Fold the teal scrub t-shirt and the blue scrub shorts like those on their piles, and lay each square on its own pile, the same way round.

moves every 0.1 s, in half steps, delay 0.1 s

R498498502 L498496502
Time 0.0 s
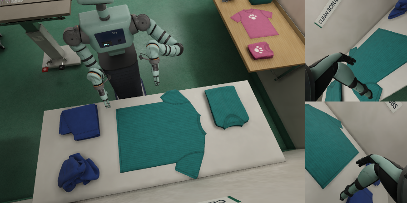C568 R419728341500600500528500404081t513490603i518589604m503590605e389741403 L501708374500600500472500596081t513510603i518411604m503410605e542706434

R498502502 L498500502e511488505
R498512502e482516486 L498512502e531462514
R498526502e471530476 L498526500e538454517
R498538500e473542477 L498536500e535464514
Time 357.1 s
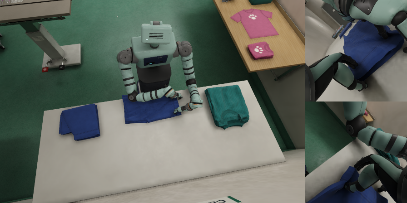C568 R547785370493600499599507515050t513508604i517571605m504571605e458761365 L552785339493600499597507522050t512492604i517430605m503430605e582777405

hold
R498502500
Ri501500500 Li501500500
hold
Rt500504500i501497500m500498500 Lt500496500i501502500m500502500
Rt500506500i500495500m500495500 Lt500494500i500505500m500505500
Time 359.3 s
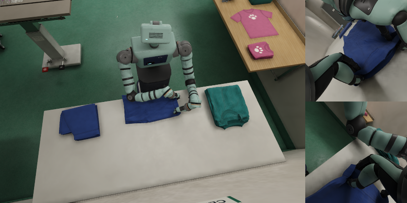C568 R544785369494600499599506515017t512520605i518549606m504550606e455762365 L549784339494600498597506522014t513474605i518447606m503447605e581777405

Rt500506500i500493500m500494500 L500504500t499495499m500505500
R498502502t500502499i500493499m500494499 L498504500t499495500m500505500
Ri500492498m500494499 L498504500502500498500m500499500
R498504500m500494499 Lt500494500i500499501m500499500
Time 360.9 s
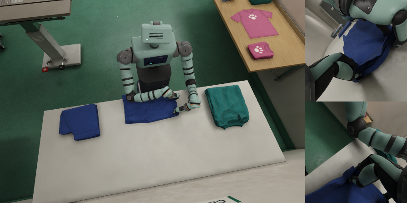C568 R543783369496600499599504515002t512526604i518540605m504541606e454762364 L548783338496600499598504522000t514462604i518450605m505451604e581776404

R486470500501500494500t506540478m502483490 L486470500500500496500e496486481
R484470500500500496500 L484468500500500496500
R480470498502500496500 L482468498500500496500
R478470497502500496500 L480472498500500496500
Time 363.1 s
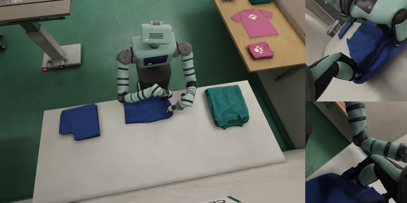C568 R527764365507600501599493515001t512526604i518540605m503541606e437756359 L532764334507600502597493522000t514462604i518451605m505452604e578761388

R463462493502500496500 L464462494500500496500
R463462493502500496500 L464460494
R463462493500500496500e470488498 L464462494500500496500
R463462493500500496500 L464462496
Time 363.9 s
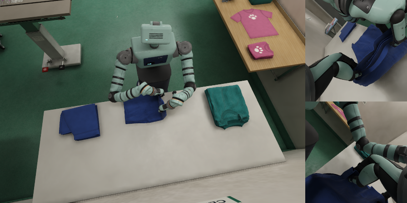C568 R510748361513599502598487515001t512526604i518540605m503541607e422747358 L516749331513599502597486522000t514462604i518451605m505452604e569746377

R463462493500500496500 L464462496500500496500
R463462493502500496500 L464462494500500496500e480448481
R463462493503500494500 L464462494500500496500e480446481
R463462493501500494500 L464462496498500496500e476448485
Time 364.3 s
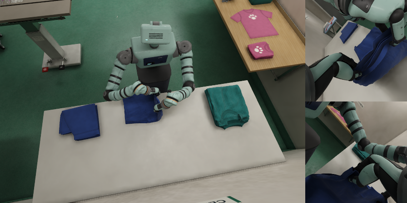C568 R502740359517598503597482514001t512526604i518540605m503541607e414743360 L508741329517598504596482521000t514462604i518450605m505452604e564734373

R462462495500498496500 L462464495500500496500e475444487
R462462495500498496500 L464462496500500496500e475440489
R464464494500500496500 L466462496498500496500e471444490
R466466494500500496500 L468464494498500496500e466450494
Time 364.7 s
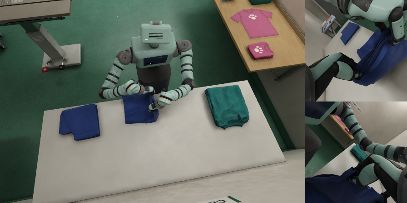C568 R493732357521598503597479515001t512526604i518540605m503541607e407739362 L499733327521598504595478521000t514462604i518450605m505452604e559722370

R470470496502500496500 L472468495500500496500e462460497
R478476497 L478476497
R484482498500500498500 L484482500
R492488501 L494488501498500500500
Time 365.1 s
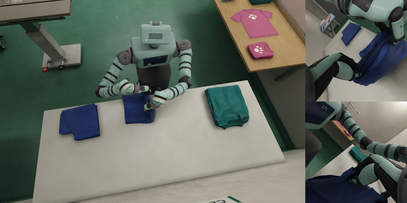C568 R488728356523597505596476515001t512526604i518540605m503541607e403737363 L494729325523597505595476521000t514462603i518450605m505452604e553716370

hold
L502496504
L502496504500500500500
hold
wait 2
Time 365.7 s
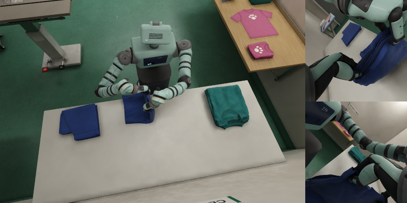C568 R487727356524597505596476515001t512526604i518540605m503541607e402737364 L493728325524597504595476521000t514462603i518450605m505452604e552714370

R504496502 L503496504
R506496503 L506496503
hold
hold
L502496504
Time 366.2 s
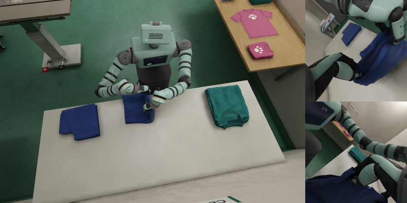C568 R488727356524597505596476515001t512526604i518540605m503541607e402736363 L494728325524597504595476521000t514462603i518450605m505452604e552714370

R502496504
Ri495473482
R504496502 L503496504
R506496503 L505496505 B500498500
R507496505 L507496505 B500497500
R505496505 L508498503 B500497500
R508496503 L510498503 B500496500
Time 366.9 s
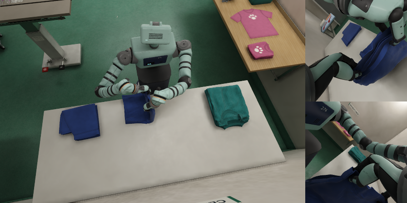C568 R488727356524597505596476515001t512526604i518540605m503541607e402736363 L494728326524597504595476521000t514462603i518450605m505452604e552714370

R512498503 L513496506 B500495500
R513498506 L513496506 B500495500
R513496506 L513496506 B500494500
R515496506 L515496506 B500493500
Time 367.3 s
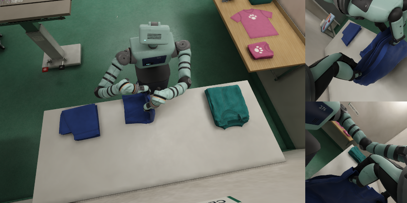C568 R488727356524597505596476514001t512526604i518540605m503541607e402736361 L494728325524597504595476521000t514462603i518450605m505452604e552715369

R515496506 L515496506 B500492500
R517496506 L517496506 B500491499
R519498506 L519496506 B501491499
R521496507e523508491 L521496509 B501490500
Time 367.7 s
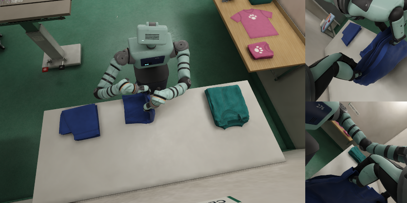C568 R488727356523597505596476514001t512526604i518540605m503541607e401736359 L494728325524597504595476521000t514462603i518450605m505452604e552716369

R523496507 L525496507 B500490500
R523498507 L523496507 B500489500
R523496509 L525496509 B500488500
R523496507 L525496507 B500488500
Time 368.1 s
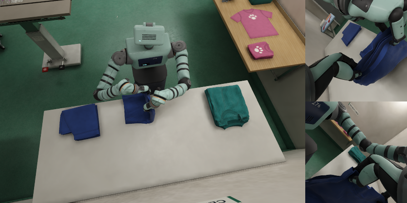C568 R488727356523597505596476514001t512526604i518540605m503541607e400736355 L494728325524597504595476521000t514462603i518450605m505452604e552717368

R525498507 L525498507 B500487500
R527496507 L527498507 B500486500
R527496507 L527496509 B500486499
R527496509 L527496509 B500486499
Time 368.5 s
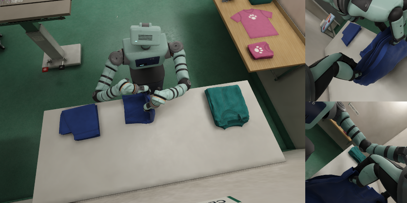C568 R488727356523597505596476514001t512526604i518540605m503541607e400735353 L494728325524597504595476521000t514462603i518450605m505452604e552718367

R529496510 L531496508 B500486500
R531496510 L531496510e520508504 B501485500
R533498508 L533496510e520508504 B501484500
R531498508 L531496508e522506505 B500484500
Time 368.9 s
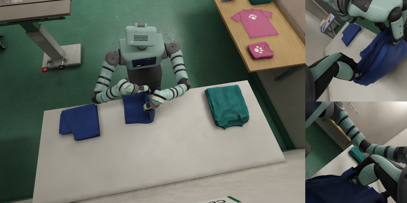C568 R488727356523597505596476514001t512526604i518540605m503541607e399734348 L494728326524597504595476521000t514462603i518450605m505452604e551719367

R529496510 L531498508 B500484499
R531494510 L531496510 B500484499
R533496510e535506494 L533496510 B500484500
R533498510 L535496508 B500484500
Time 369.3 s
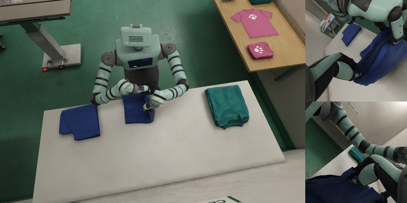C568 R487727356523597505596476514001t512526604i518540605m503541607e398734345 L494728325524597504595476521000t514462603i518450605m505452604e550720367

R533498508 L533496508 B500483500
R533496508 L531498510 B500483500
R531496510 L531496510 B501483499
R531496510 L533496510 B501483499
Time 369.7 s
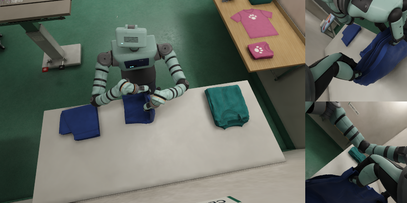C568 R488727356523597504596476514001t512526604i518540605m503541607e398733343 L494728326524597504595476521000t514462603i518450605m505452604e549720368

R531496508 L533498508 B500483500
R533498510 L533496508 B500483500
R533496512 L533494510e517506508 B500483500
R531496510i495473482 L531496510 B500483500
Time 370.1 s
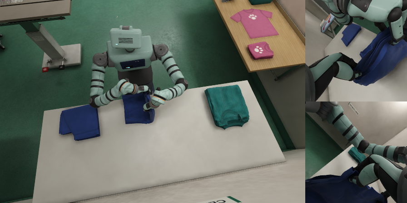C568 R488727356523597505596476514001t512526604i518540605m503541607e397732341 L494728325524597504595476521000t514462603i518450605m505452604e547720369

R529498508 L529498508 B500484499
R529496508 L531496508500498498500 B500484499
R531496508e534506504 L531496508 B501484500
R529496510 L529496510 B501484500
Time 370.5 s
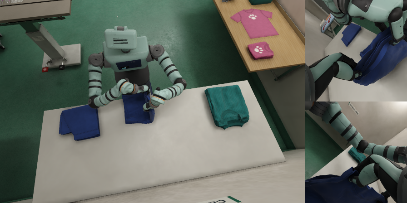C568 R487727356523597504596476514001t512526604i518540605m503541607e396731340 L494728325524597504595476521000t514462603i518450605m505452604e545721370

R529498508 L529498508 B500484500
R527498507 L527498507 B500485500
R525494509 L527494509 B500486499
R527496509 L527496509 B500486499
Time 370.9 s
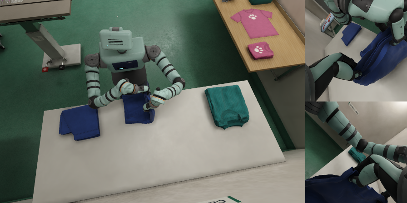C568 R487727356523597505596476514001t512526604i518540605m503541607e396731339 L493728325524597504595476522000t514462603i518450605m505452604e543721371

R527498509 L527498507 B500486500
R523496507 L525496507e509508507 B500486500
R521496507 L521496507 B500487500
R519496506500498498500 L519496506 B500488500
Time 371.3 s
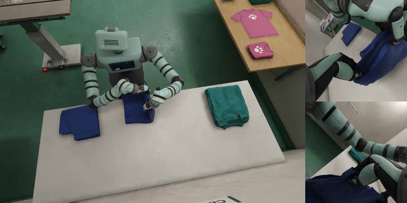C568 R487727356523597504596476514001t512526604i518540605m503541607e395730339 L494728325524597504595476521000t514462603i518450605m505452604e541721373

R521496507 L521496507 B501488500
R521496507 L521496507 B501489500
R519498506 L517496506 B500489500
R517498506 L517496506 B500490499
